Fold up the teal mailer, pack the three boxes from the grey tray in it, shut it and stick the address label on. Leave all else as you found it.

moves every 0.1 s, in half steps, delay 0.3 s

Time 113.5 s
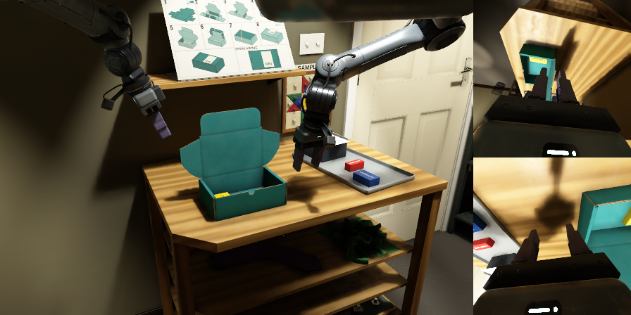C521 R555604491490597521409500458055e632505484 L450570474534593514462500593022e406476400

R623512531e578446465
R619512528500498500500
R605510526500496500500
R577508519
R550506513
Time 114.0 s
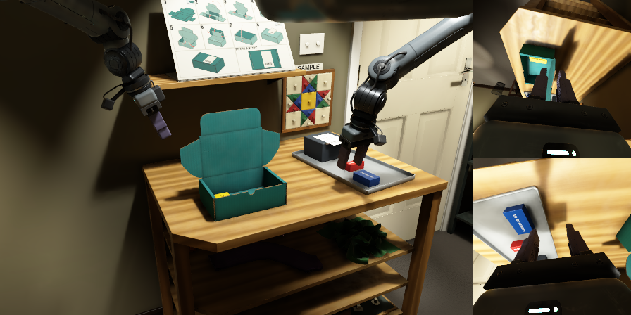C521 R589607500489597521411500455055e655491475 L450570474534593514462500593022e406476400

R527504506
R515502504
R506500503
hold
hold
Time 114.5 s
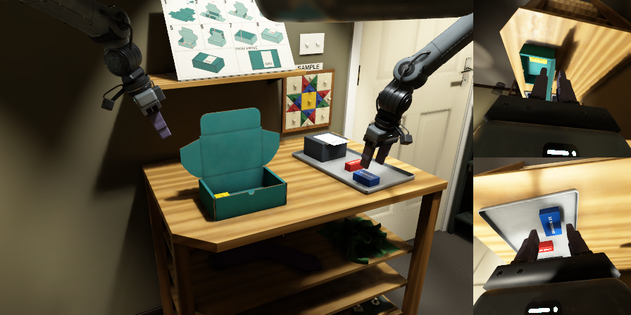C521 R602608503489597521412500453055e661486471 L450570474534593514462500593022e406476400

hold
R495520505502498500513
R489540510502496500500
R487546508
R491542509500498500500
R497540508
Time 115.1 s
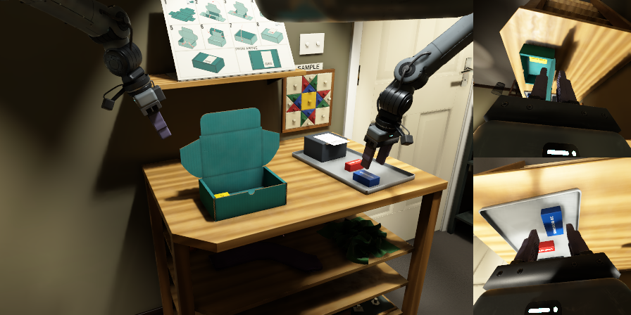C521 R602611504489597521412500452055e659489472 L450570474534593514462500593022e406476400

R497534508
R497520505
Re493500507
hold
hold
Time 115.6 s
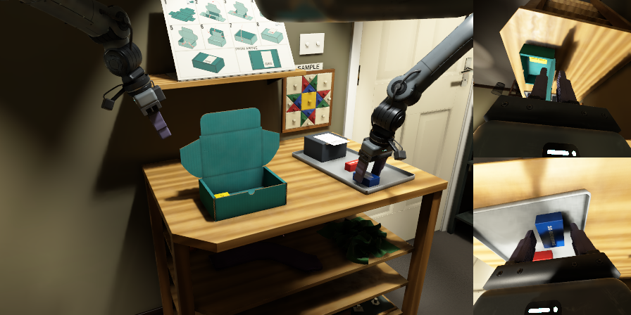C521 R600622506488597521413500451068e654496474 L450570474533593514462500593022e406476400

R500500500500500500460
R500500500500500500460
R500500500500500500460
hold
hold
R500500500500500500460
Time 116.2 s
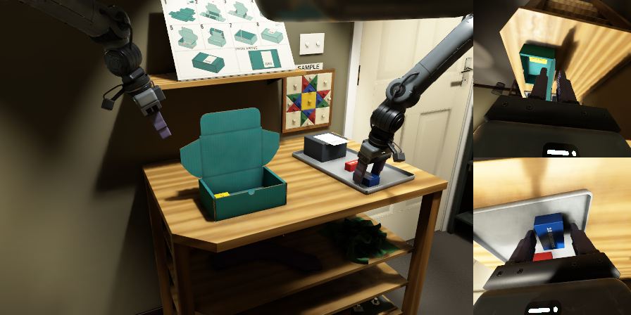C521 R599622506488597521413500451068e653496475 L450570474533593514462500593022e406476400

R500500500500500500460
R502500500500500500490
R502496500500500500490
R500470500500500500490
R498442502
R494422499
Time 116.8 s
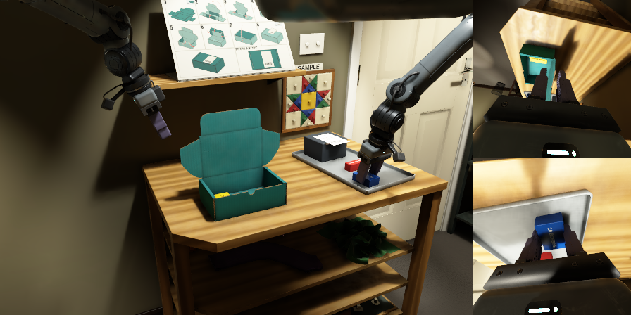C521 R600622506488597521413500451044e654495474 L450570474533593514462500593022e406476400

R481416495
R443434486500502500500
R406460475500504500500
R382484468500504500500e441538543
R378494468500504500500
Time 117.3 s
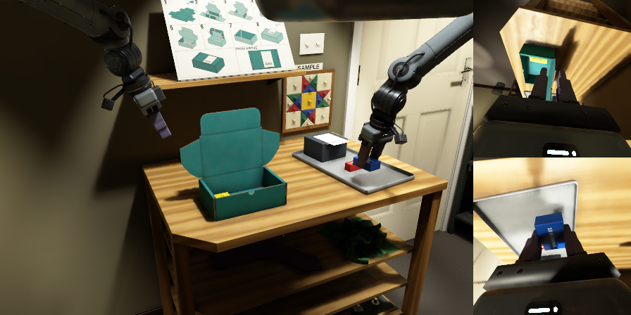C521 R597604505488597522413500452044e659487473 L450570474534593514462500593022e406476400

R376498467500506500500
R378500465
R378500467500504500500e394552533
R378500467500504500500e385548528
R378500468498504500500e381546517
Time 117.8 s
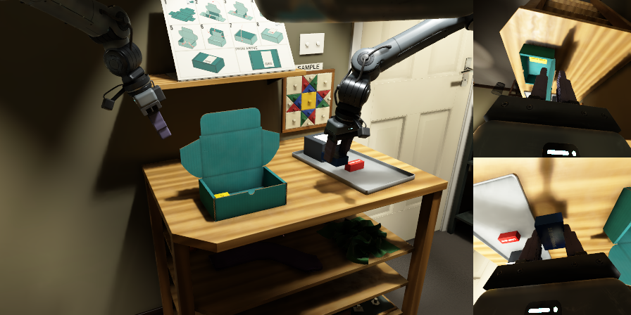C521 R564601496489597522410500456044e638501484 L450570474533593514462500593022e406476400

R382500468498504500500e382542506
R389500469500504500500e383534498
R391500469500504500500e385528490
R391500471500504500500e389522483
R399500472500504500500e394516478
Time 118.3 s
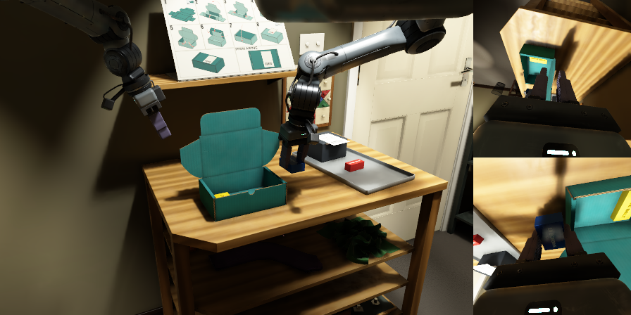C521 R531601488490597522409500459044e606512488 L450570474533593514462500593022e406476400

R422500477e419510481
R447500485500502500500e447504485
R471500492
R483500496
R494500499
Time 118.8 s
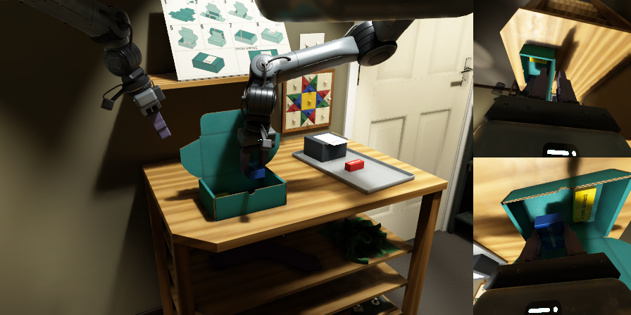C521 R505601480491597522408500462044e581516483 L450570474533593514462500593022e406476400

hold
hold
hold
R502522502
R503546504502500500500
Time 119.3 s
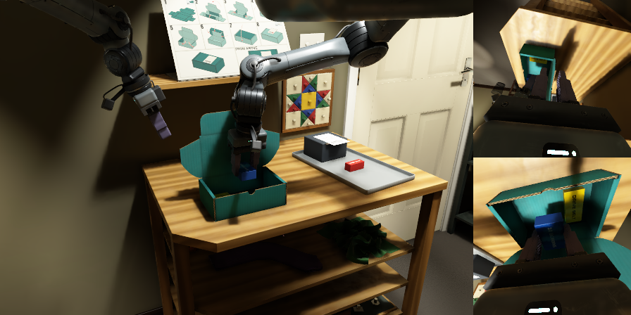C521 R502601480491597522407500462044e579516482 L450570474533593514462500593022e406476400

R500558500
R500558500500500502500
R500556500
R500550500e491506491
R500540498
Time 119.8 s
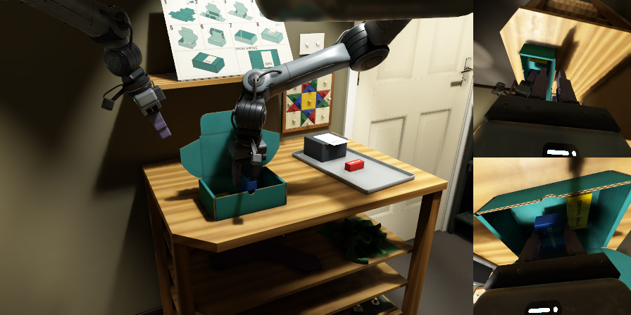C521 R502613480491597523407500463044e579519480 L450570474533593514462500593022e406476400

R500528502
R502516500
R500504500
hold
hold
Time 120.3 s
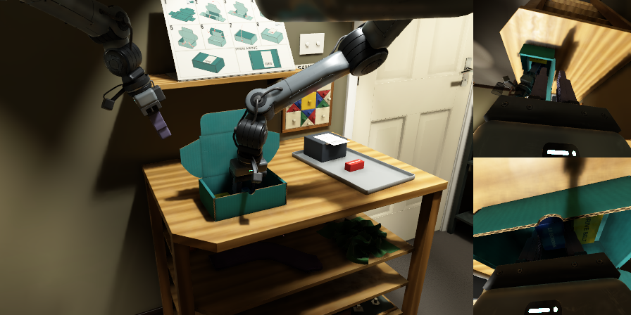C521 R502623480491597523407500463044e577521477 L450570474533593514462500593022e406476400

R500500500500500500512
hold
hold
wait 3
R500486500
R500460500
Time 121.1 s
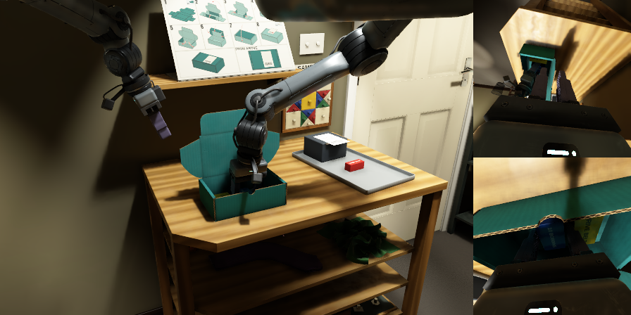C521 R502623480491597523407500463056e577521477 L450570474533593514462500593022e406476400

R500434500
R502418502500498500500e513480524
R524424513500488500500
R564450536500470500500
R598476549500456498500
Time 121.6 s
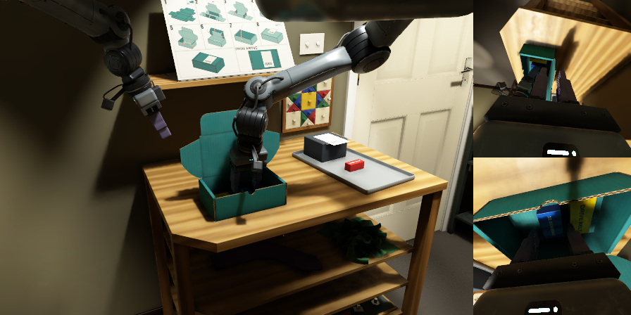C521 R502612480490597523407500462056e579520479 L450570474534593514462500593022e406476400

R611492555500448498500e623448541
R611500555500446500500e623442529
R611504557500446500500e619444516
R611506559500448500500e607448503
R610506561500448500500e594450497
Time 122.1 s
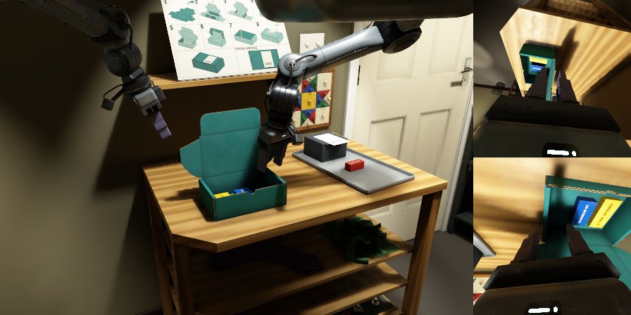C521 R524602491483597518427500432056e602509490 L450570474534593514462500593022e406476400

R610508561500446500500e580454491
R610510561500446500500e567460489
R610510561500448500500e553464489
R610510561500448500500e537470493
R608510562500446500500
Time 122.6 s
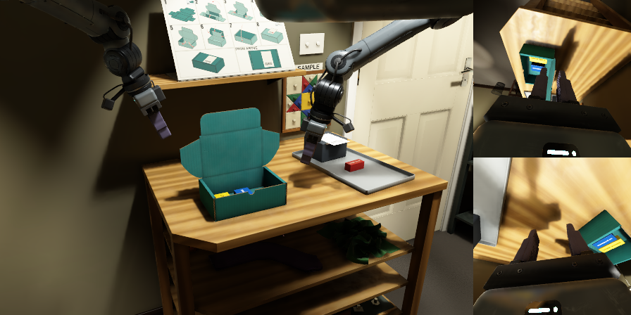C521 R557604509476597507474500403056e633493491 L450570474534593514462500593022e406476400

R610510561502446498500
R607510558502450498500
R599508555500452500500
R581508543500460500500
R555504531500472500500
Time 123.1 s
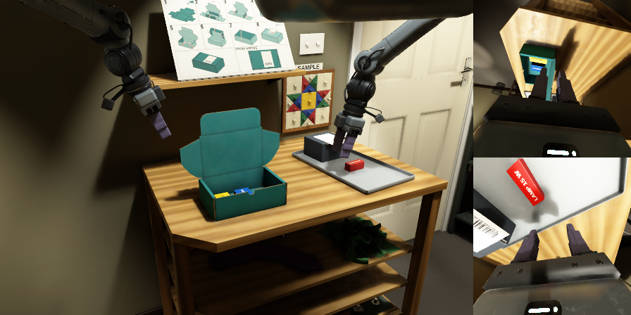C521 R585607525476597496519501402056e639487490 L450570474534593514462500593022e406476400

R533504518500484498500
R518502512502492498500
R509502505500496500500
hold
hold
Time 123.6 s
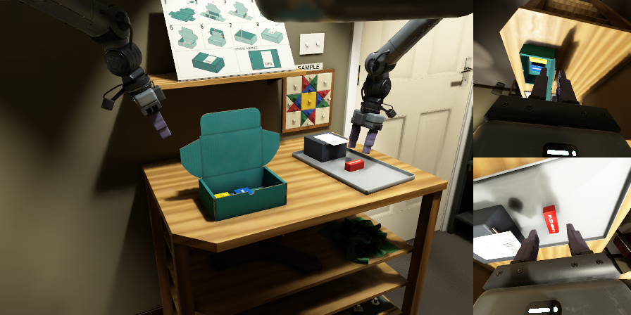C521 R602608534478597489546501411056e636487492 L450570474533593514462500593022e406476400

hold
R495520497502500498496
R489540493
R485546492500502500500e470526504
R489542495
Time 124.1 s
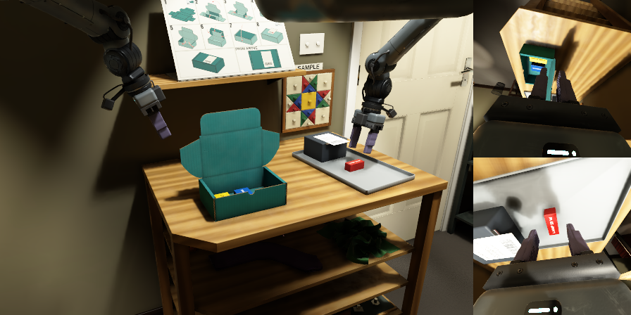C521 R602610534479597489547500412056e635488492 L450570474534593514462500593022e406476400

R492540497
R491538495
R494520497
R498506500
R502500502
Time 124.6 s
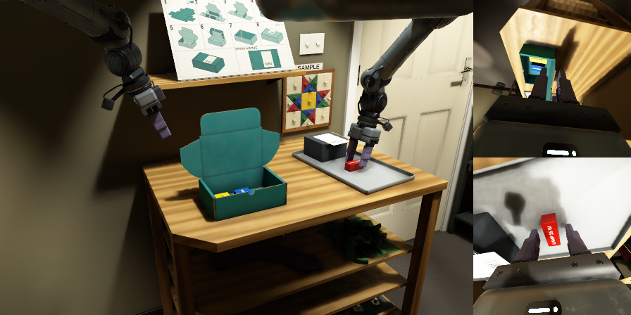C521 R599622532479597489546500411052e627496492 L450570474533593514462500593022e406476400

hold
R500500500500500500460
R500500500500500500460
R500500500500500500460
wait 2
R500500500500500500461
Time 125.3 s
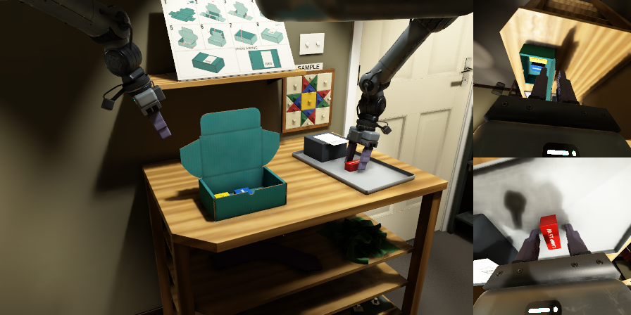C521 R599623532479597489546500411052e627497492 L450570474533593514462500593022e406476400

hold
hold
R500494500
R500470500
R500444500
R498424498500502500500
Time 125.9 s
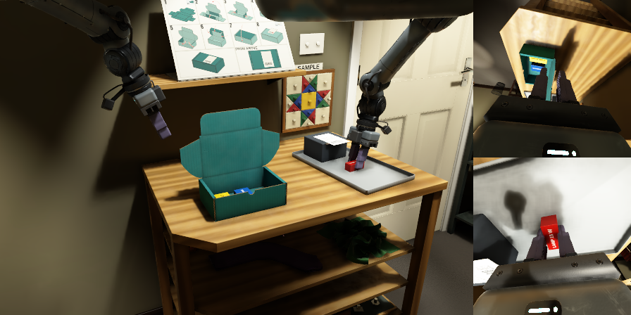C521 R599622532479597489546500411025e627496492 L450570474533593514462500593022e406476400

R485418492498508500500
R452434474498524500500
R419456457498542500500e529480490
R401480443500554500500e515498492
R395494442500558502500e499514496
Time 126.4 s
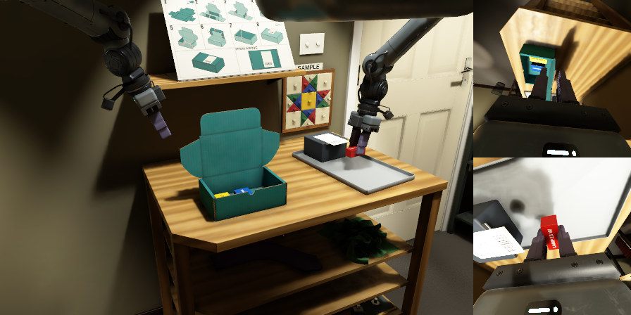C521 R597607532478597490543501410025e637486491 L450570474534593514462500593022e406476400

R393502440500560502500
R391502441500560502500
R393500440498560502500
R395500440498560500500e441540514
R395500440500560500500e425544514
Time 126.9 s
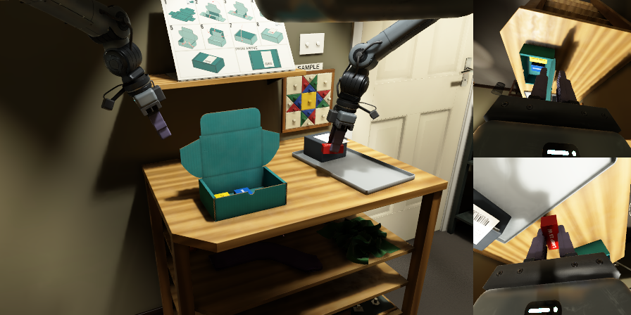C521 R571601517476597502495501400025e640486490 L450570474534593514462500593022e406476400

R395500440500560500500e415548510
R399502441500558500500e404552505
R401502445500556500500e396554496
R405502445500554500500e391554487
R412502450500552500500e394548480
